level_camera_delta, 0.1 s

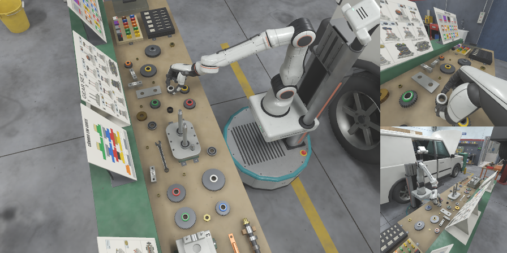R -91 1203 976, -39 88 -26, -56 0 83, 17, tips 21 40 176, 22 94 178, 9 61 94, -14 58 83, -30 58 75. Base. Camera 2060, 1 85 52, 100 -1 0

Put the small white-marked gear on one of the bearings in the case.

R520472477500501500485t501511497i501489497m500501496r499501497l500501497 B500500500
